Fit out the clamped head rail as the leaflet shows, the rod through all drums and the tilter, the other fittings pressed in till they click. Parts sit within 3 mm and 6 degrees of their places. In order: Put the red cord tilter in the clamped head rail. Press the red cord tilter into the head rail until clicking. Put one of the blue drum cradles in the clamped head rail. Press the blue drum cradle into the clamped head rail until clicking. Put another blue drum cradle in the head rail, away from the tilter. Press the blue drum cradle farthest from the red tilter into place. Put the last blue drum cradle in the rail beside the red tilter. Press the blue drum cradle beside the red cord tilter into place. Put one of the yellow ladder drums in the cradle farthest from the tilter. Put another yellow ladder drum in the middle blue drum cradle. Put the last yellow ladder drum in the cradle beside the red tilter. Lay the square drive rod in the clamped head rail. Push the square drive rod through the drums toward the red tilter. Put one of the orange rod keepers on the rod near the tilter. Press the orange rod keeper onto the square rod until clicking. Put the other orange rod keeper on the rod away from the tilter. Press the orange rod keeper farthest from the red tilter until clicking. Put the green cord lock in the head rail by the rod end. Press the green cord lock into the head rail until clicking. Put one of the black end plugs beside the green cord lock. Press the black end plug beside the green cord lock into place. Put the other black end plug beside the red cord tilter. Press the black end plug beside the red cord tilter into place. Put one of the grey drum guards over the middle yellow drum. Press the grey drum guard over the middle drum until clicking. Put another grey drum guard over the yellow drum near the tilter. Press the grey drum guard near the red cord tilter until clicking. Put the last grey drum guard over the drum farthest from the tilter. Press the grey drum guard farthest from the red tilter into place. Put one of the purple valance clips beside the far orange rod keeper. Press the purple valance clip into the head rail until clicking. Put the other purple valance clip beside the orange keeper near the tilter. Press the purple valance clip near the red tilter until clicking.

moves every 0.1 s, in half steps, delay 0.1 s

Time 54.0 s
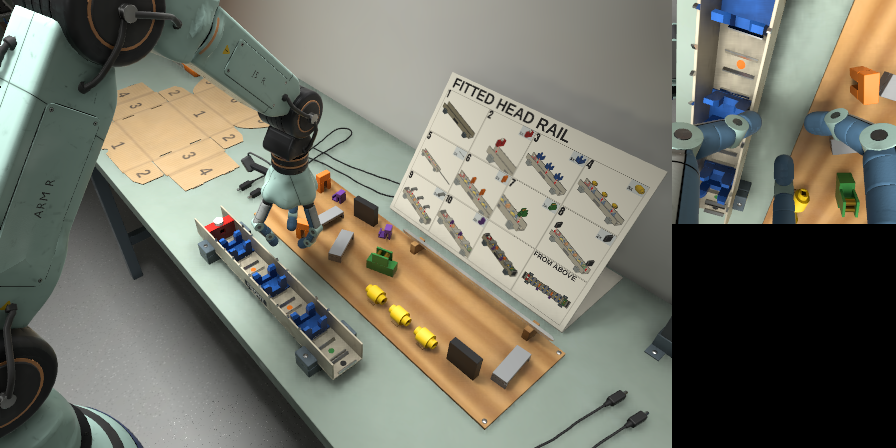C542 R479666425492600496589509546044t500469646i526515645m474515646e445545376

R604502437497476503500
R599512441497480503500
R589522447497482503500
R562538462498486501500
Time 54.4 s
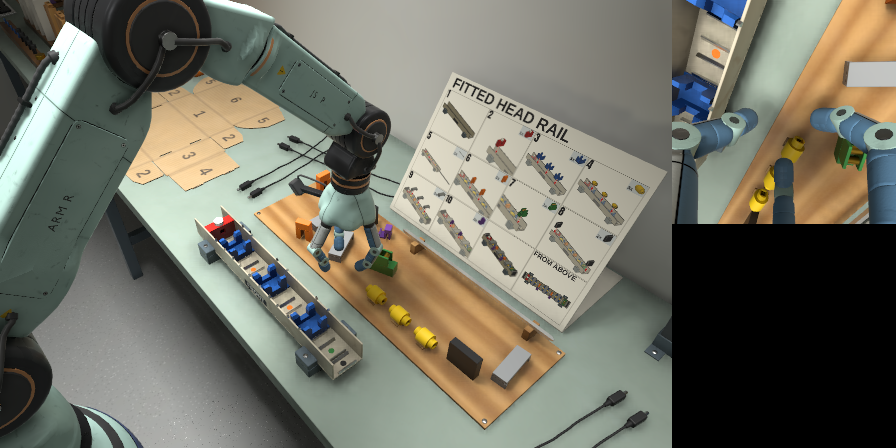C542 R502667411490599493579513560050t500467647i529516646m472516646e456550373

R538548477498492501500
R518534490499496498500
hold
hold
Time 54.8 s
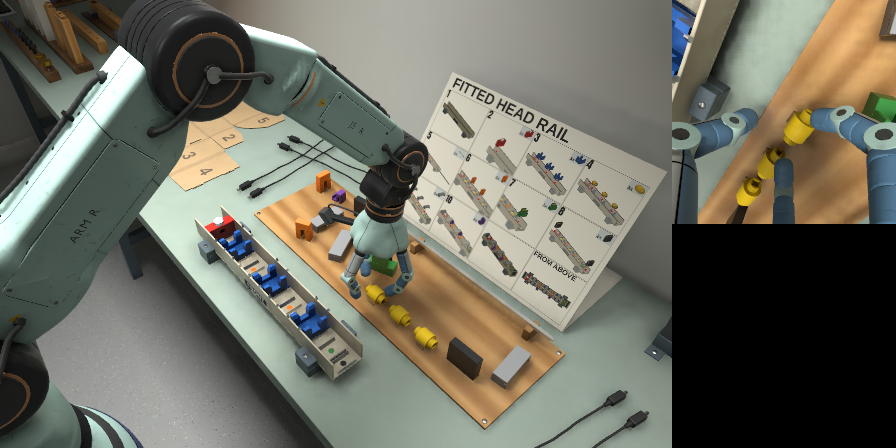C542 R512675405489599491574514565050t500467647i529517646m471516646e464557373

hold
hold
R501514502500504500500
R501528502498508501500
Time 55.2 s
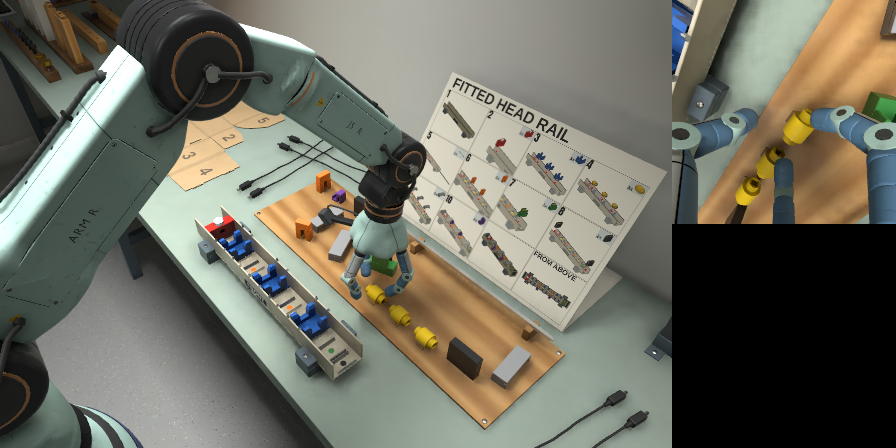C542 R511675405490599491574514565050t500467647i529517646m471516646e464556373

R500530500
R500526500500502500500
R500520500
R500514500
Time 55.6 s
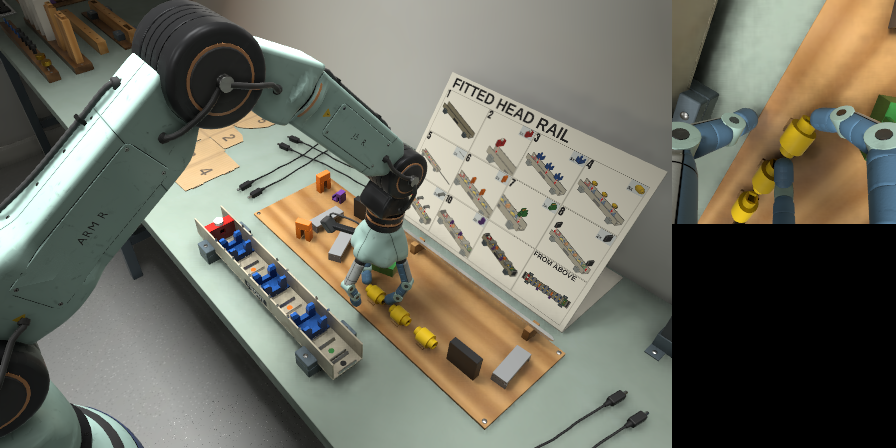C542 R511681406489599491577515562050t500467647i529517646m471516646e466560375

hold
hold
hold
Rt500505500i496498500m504498500
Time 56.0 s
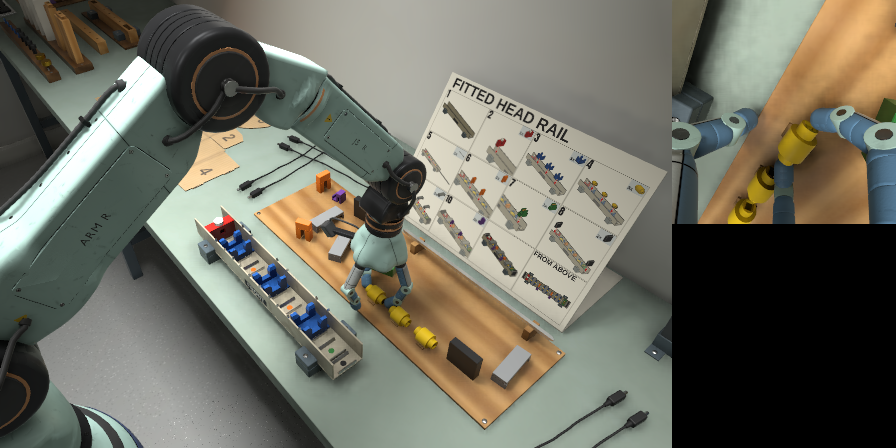C542 R511683406489599491577514562050t500467647i529517646m471516646e467561375

hold
Rt500505500i496498500
Rt500501500i499499500m501500500
Rt500504498i494497498m505497498
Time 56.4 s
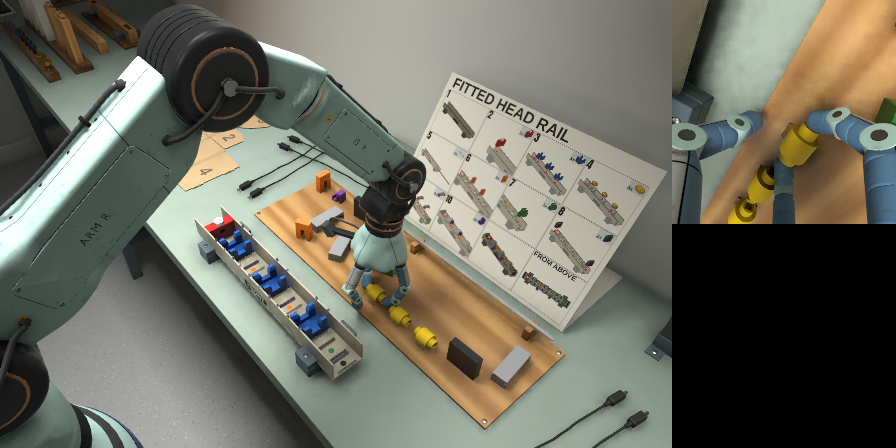C542 R511683406489599491577514562042t500472647i526515647m474515646e467561375

Rt500508497i489494496m511494496
Rt500512495i484491493m516491493
hold
Rt500505498
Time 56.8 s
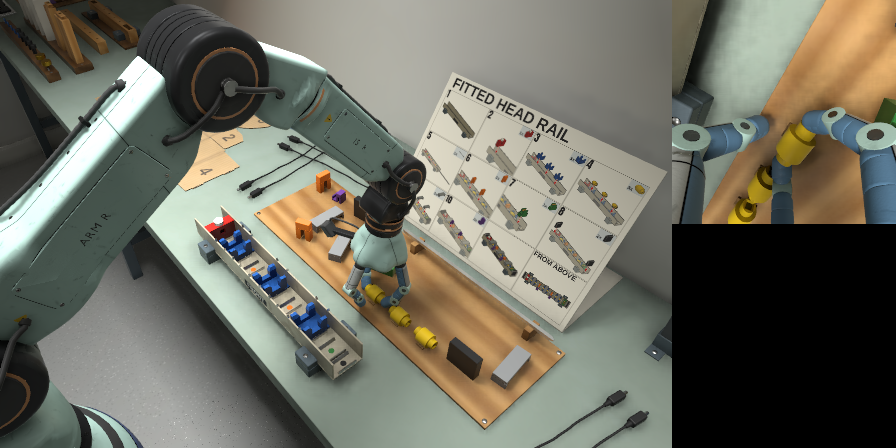C542 R511683406489599491577514562032t500480644i524511645m476511645e467561375

R500496500t500490504i500505502m500505502
R500488500t500489505i501506503m499505503
R500476500i500506502m500506503
R500468500i498504501m502505501
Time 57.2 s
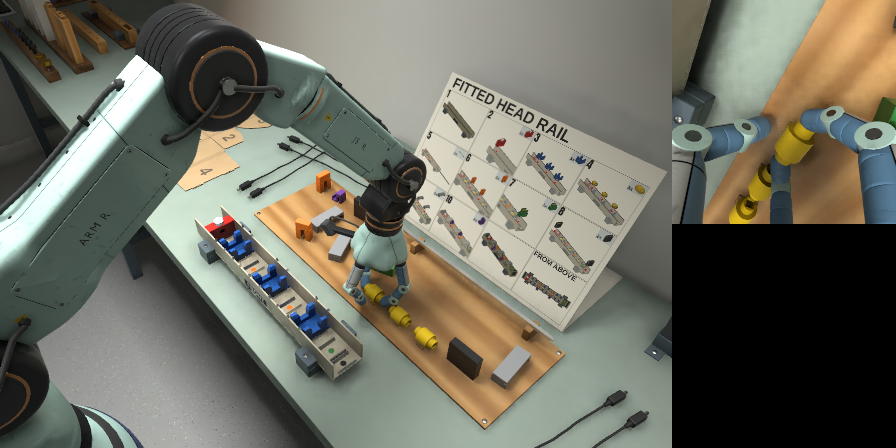C542 R511681406489599491577514562038t500475646i525513647m475513647e466559374

R500466500i498503500
R500474500
R500488500i497500499m503500499
Rm503499499
